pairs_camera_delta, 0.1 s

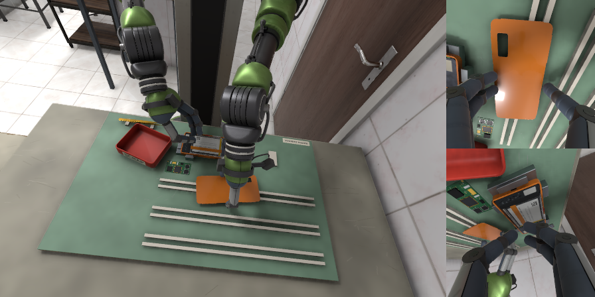R -80 -37 575, 52 58 63, 33 -82 47, 8, tips 0 -13 145, 12 12 146, -12 12 147. L 13 101 556, -14 55 82, 6 83 -55, 67, tips 0 43 145, 12 -42 147, -12 -41 147. Base. Camera 1388, 13 -56 -82

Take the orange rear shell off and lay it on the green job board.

R: grip=+1 thumb thumb_x=+0 thumb_y=+0 thumb_z=+0 index index_x=+0 index_y=+0 index_z=+0 middle middle_x=+0 middle_y=+0 middle_z=+0 | L: position x=+0 y=-1 z=-2 grip=+1 thumb thumb_x=+0 thumb_y=+1 thumb_z=+0 index index_x=+0 index_y=+1 index_z=+0 middle middle_x=+0 middle_y=-1 middle_z=+0 | base forward=+0 left=+0 turn_left=+0.0
